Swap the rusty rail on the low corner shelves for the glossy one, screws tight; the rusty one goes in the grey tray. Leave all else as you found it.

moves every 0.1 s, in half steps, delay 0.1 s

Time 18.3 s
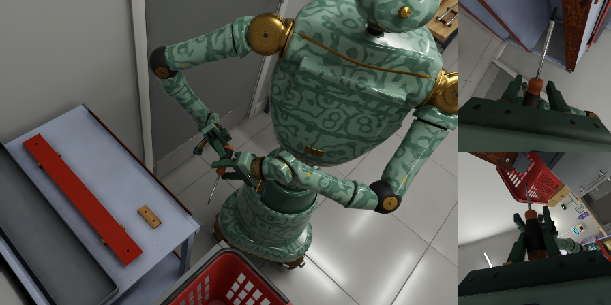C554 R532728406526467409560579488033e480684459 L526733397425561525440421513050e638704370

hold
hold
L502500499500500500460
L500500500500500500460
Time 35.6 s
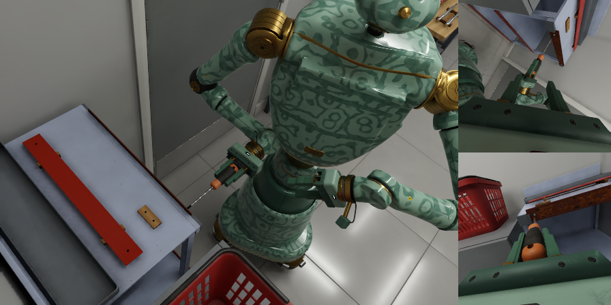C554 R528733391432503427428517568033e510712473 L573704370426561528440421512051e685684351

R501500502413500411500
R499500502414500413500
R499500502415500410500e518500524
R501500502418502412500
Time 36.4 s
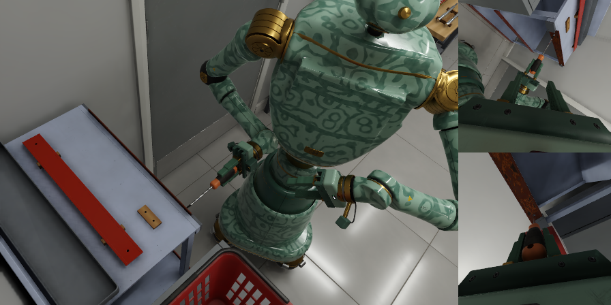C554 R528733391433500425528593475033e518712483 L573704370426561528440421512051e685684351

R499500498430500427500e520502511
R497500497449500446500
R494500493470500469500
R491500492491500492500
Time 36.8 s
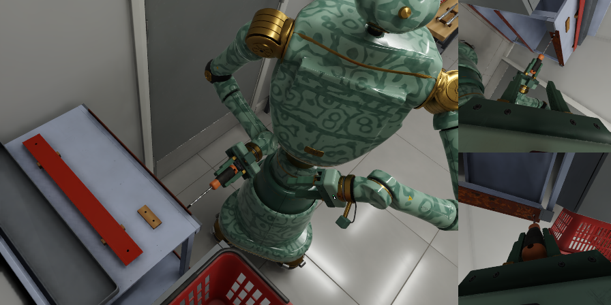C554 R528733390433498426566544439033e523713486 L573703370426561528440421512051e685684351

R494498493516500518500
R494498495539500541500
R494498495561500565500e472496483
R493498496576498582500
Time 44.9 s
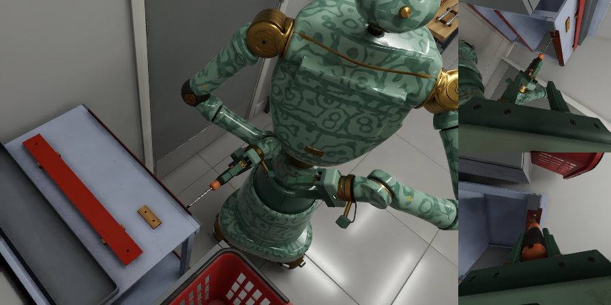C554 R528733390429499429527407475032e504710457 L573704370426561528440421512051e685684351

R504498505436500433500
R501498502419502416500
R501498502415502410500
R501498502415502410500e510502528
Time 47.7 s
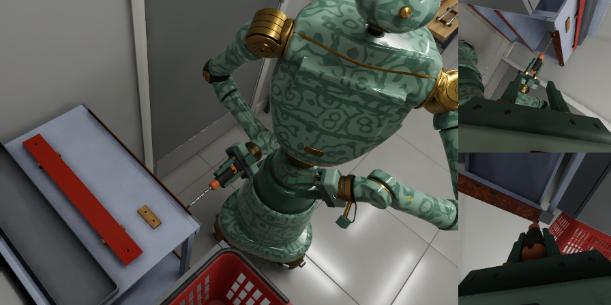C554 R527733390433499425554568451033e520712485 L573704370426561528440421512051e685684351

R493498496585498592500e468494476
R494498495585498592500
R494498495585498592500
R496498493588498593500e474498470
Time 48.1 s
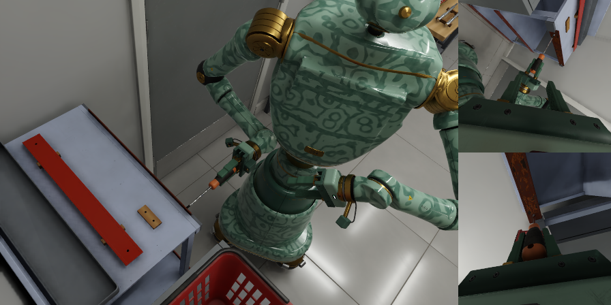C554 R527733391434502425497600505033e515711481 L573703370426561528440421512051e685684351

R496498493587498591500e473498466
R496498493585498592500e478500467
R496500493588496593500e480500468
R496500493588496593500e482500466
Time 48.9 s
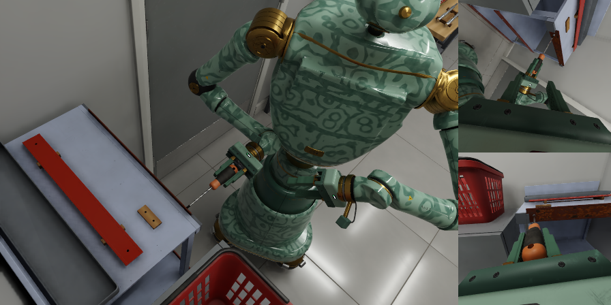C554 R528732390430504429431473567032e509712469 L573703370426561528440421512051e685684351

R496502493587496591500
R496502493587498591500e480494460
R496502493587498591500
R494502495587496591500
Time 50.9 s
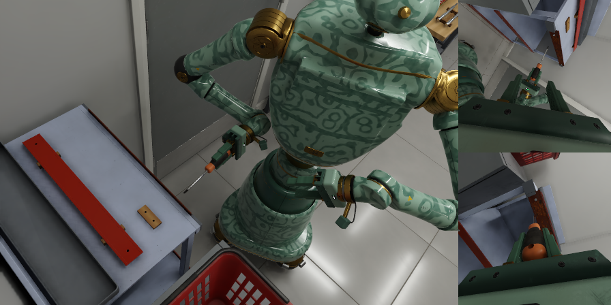C554 R522736409437509423477403508032e496700475 L573704370426561528440421512051e685684351

R443508569448502417500
R441506568448506417500
R436506567447510413500
R434504565446514410500
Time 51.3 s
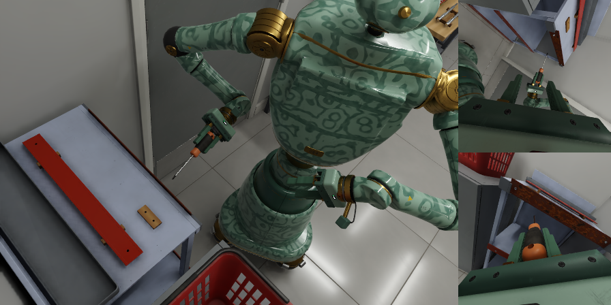C554 R509738424445516418427443538032e487683485 L573704370426561528440421512051e685684351

R432502566444516410500
R433500562443518413500
R433498557446520418500e485460498
R433496557445522420500e489470497
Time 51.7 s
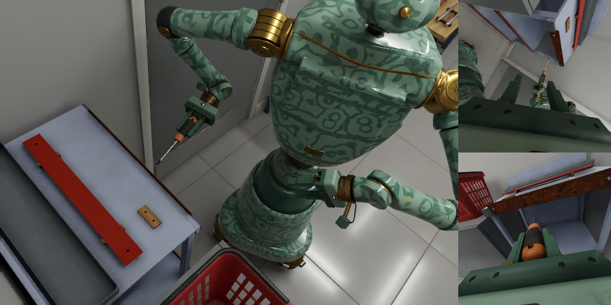C554 R495738437448519417418516555032e482670488 L573704370426561528440421512051e685684351

R430494558441526419500
R429492556439528422500
R427490557436528423500
R427490557432528431500
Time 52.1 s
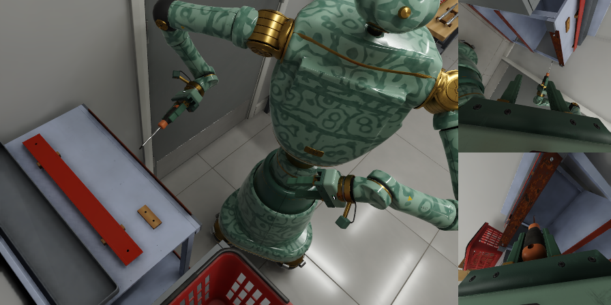C554 R481737449445517418455576546032e480663488 L573704370426561528440421512051e685684351

R427490557429530436500
R429490556431528443500
R436490552435526450500
R451490539450520465500
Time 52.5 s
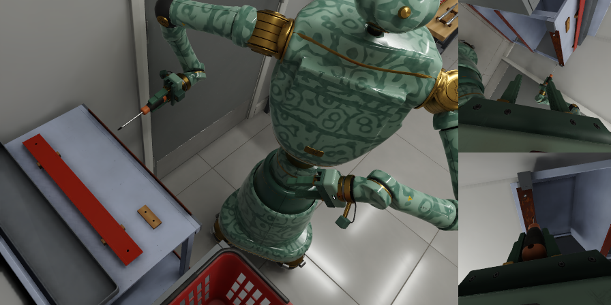C554 R466735460435507424504600505032e481663491 L573704370426561528440421512051e685684351

R467492529464514477500
R482496516480508489500
hold
hold
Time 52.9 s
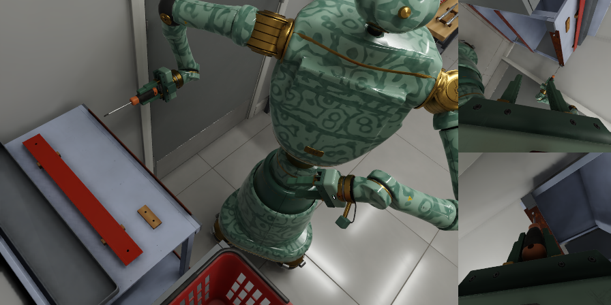C554 R458734466429500430522595477032e483664494 L573704370426561528440421512051e685684351

hold
hold
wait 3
R493498496
R483496492
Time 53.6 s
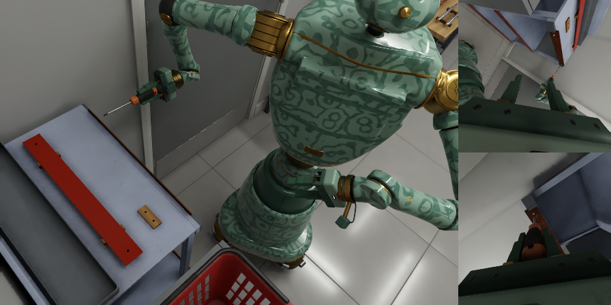C554 R458734466428500430522595477032e483664494 L573704370426561528440421512051e685684351

R482496489
R488496489
R492496488
R493496490
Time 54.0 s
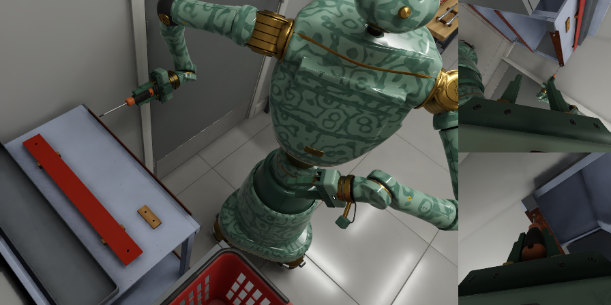C554 R455733464428500430522595477032e482663492 L573704370426561528440421512051e685684351

R493498492
R496498493
R496498493
R496498493
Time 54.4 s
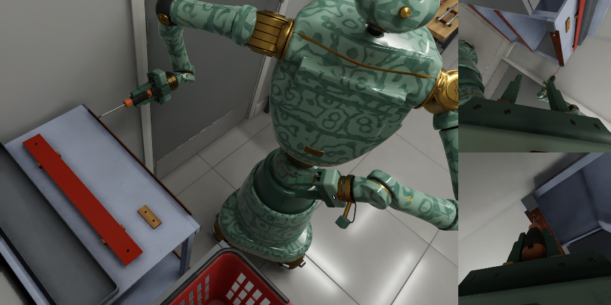C554 R453733462428500430522595477032e481663491 L573704370426561528440421512051e685684351

R496498495
R494498493
hold
hold
hold
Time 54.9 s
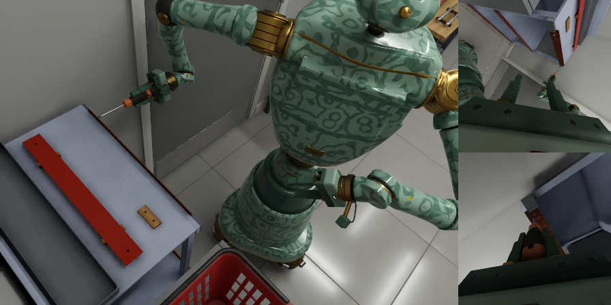C554 R453733462428500430522595477032e481662491 L573703371426561528440421512051e685684351

R493498492518500518500
R493498492540502538500
R491498492566500560500
R494498493582500574500
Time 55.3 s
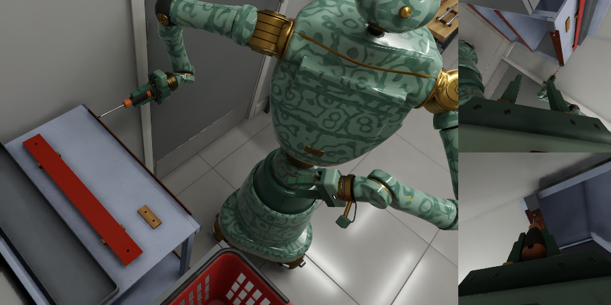C554 R453733462428500431505600495032e481662490 L573703370426561528440421512051e685684351

R493496492591500582500
R493496492591500584500
R493496492591500584500
R493498492591500584500
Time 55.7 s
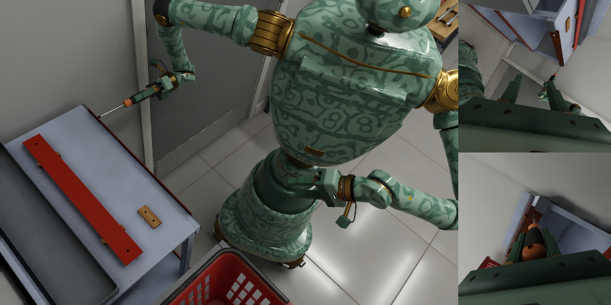C554 R453733462427503432453570553032e480661488 L573703370426561528440421512051e685684351

R493498492594500585500
R495498491591498584500
R495498491591498584500
R495500491593498583500
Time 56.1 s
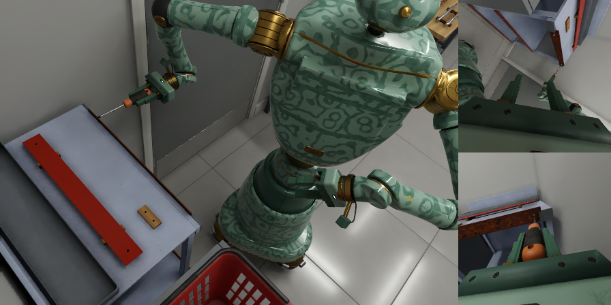C554 R453733462425503434434488574032e479661487 L573703370426561528440421512051e685684351

R495500491591498584500
R495500489591498584500
R495500491593498581500
R495500491595498582500e497508488
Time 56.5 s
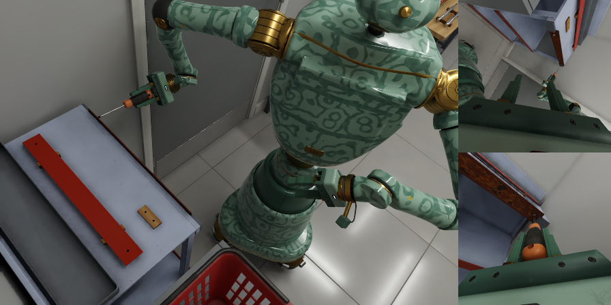C554 R453733461424501435465415540032e479663487 L573703371426561528440421512051e685684351

R493502492595498582500e497508488
R493502492593498581500e497506490
R494502493595498582500
R494502493595498582500
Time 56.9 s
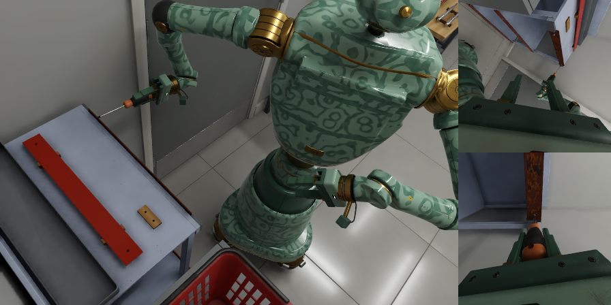C554 R453734461424498435523406476032e479665485 L573703371426561528440421512051e685684351

R492502494595498580500
R492500494595500580500
R492500494593500581500
R490500495587500576500
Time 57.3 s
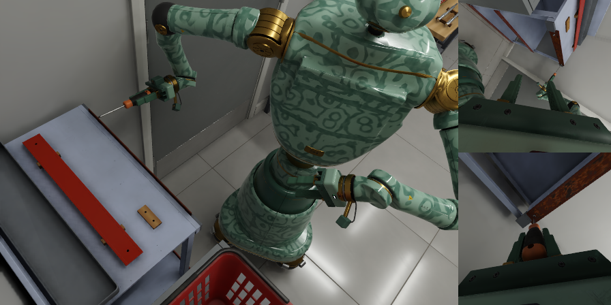C554 R453734461425497434563467430032e479666485 L573703371426561528440421512051e685684351

R492500494557500550500
R492498494
R492498494505500503500
hold
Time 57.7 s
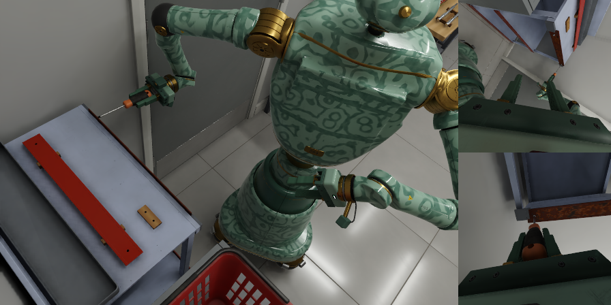C554 R453734462426497433567510426032e479666484 L573703370426561528440421512051e685684351

hold
R500500500
R508500506494500493500
R508500506463498467500
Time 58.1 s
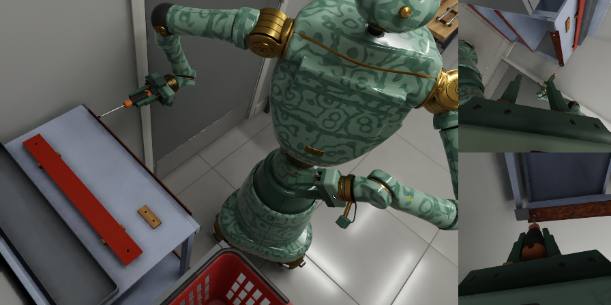C554 R453734462426497433567510426032e479666484 L573704370426561528440421512051e685684351

R507498504429498437500
R502498501410498420500
R500500500409498416500
R500500500409498418500
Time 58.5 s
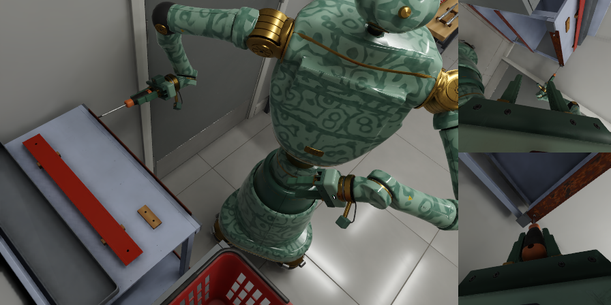C554 R454734462426498433557446438032e479666485 L573704370426561528440421512051e685684351

R502498499407498419500
R502498501407498417500
R502498501407498417500
R500498500409500418500
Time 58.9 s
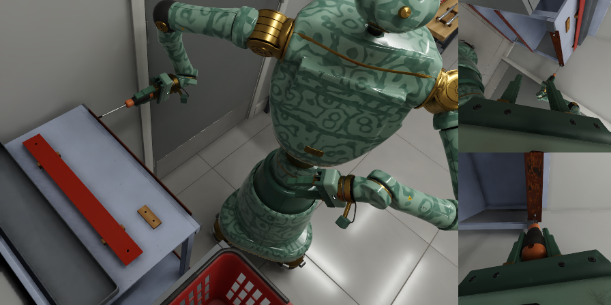C554 R454734463425499433508401493032e480665487 L573704370426561528440421512051e685684351

R500498500407500419500
R500498500408498421500e500498500
R501498502407498419500
R500496500407498419500
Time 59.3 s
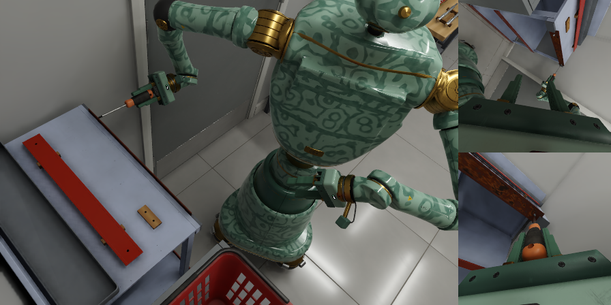C554 R454734462425499434453429553032e480664488 L573704370426561528440421512051e685684351

R500498500409498418500
R500498500409498418500
R501498502407498417500
R501500502407500417500
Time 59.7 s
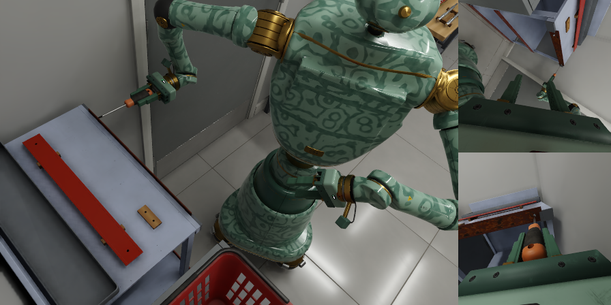C554 R454733462426500433433510574032e480663489 L573704370426561528440421512051e685684351

R501500502409498416500
R498498501409498418500
R498498501412498422500
R498500499424500433500
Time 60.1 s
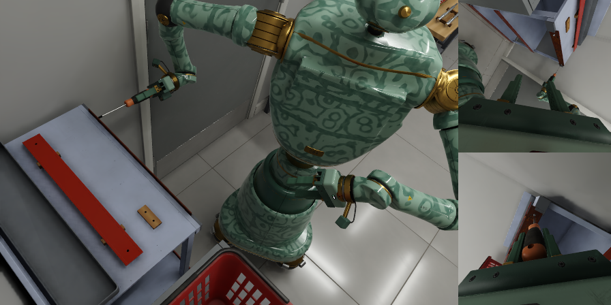C554 R454734463427500432463584540032e481663491 L573704370426561528440421512051e685684351

R498500499443500448500
R494498493469500472500
R491498490492500494500
R493498492518500518500
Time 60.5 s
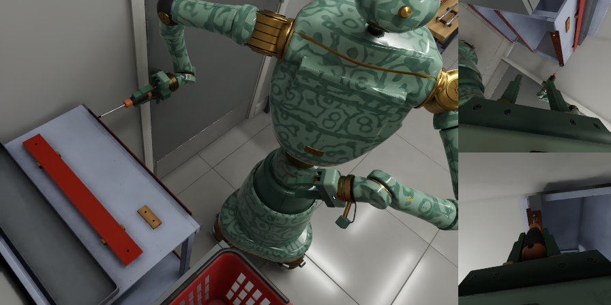C554 R453734462427500432492599508032e482663492 L573704370426561528440421512051e685684351

R494498495540500536500e492500486
R494498495565500558500
R496498495585502575500
R496498495593502583500
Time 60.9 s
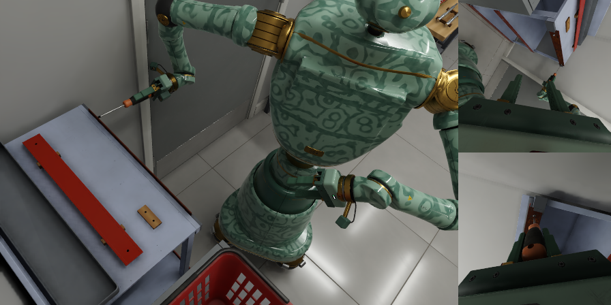C554 R453734462427500432463584540032e481663491 L573704370426561528440421512051e685684351

R496498495593500583500
R494498495593500583500
R496498495594502585500
R496500493593502583500
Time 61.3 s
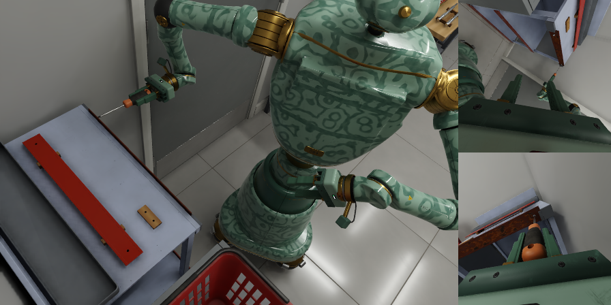C554 R453733462426500433433510574032e480663489 L573703370426561528440421512051e685684351

R496500493593502583500
R496500495596500584500
R496500495596500584500
R496500495593500583500
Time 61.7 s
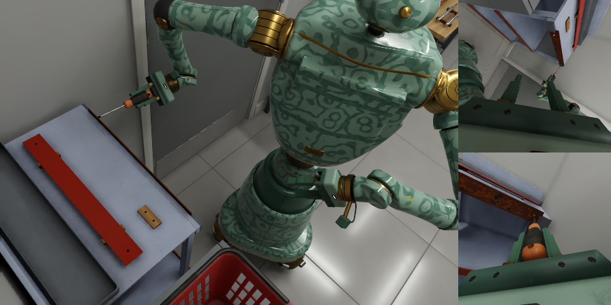C554 R453734462425499434454429553032e480664488 L573703370426561528440421512051e685684351

R496500495593500581500
R494500495593500583500
R494502495596500584500
R494500495596502584500
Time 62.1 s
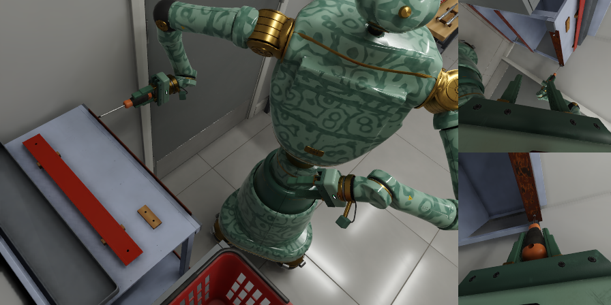C554 R453734462425498434509401493032e480665487 L573703370426561528440421512051e685684351

R494500495593502583500
R494500495595502582500
R494500495595502582500
R494500495595502582500
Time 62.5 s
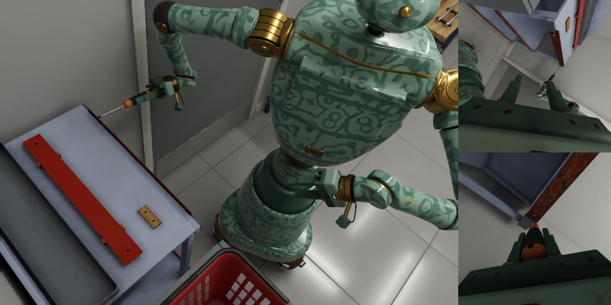C554 R453734462426497433558447438032e480666486 L573703370426561528440421512051e685684351

R493500496587500576500
R493498496558500549500
R494498495525500520500
hold
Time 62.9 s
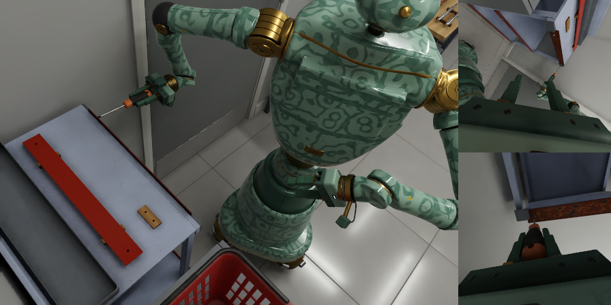C554 R453734462426497432567509427032e479666485 L573703371426561528440421512051e685684351

hold
R502498501
R508498506496500495500
R508498506463498467500
